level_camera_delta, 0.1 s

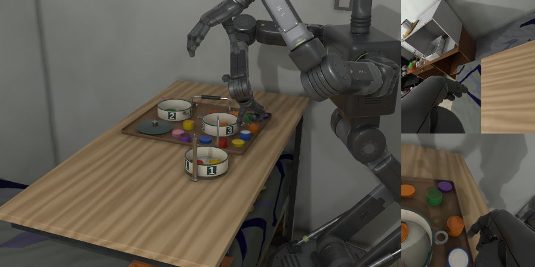R 184 759 1806, -18 95 25, 82 0 57, 36, tips 15 12 124, 15 82 125, 6 44 74, -10 40 66, -22 39 60. L 38 339 1290, 0 100 0, 100 0 8, 96, tips 15 12 123, 21 -106 124, 4 -106 125, -13 -107 122, -28 -104 102. Base. Camera 832, 0 41 91, 100 -1 0

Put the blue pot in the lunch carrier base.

R500516501500500500499t500499500i500500500m500500500r500500500l500500500 L500500500500500500500 B500500500
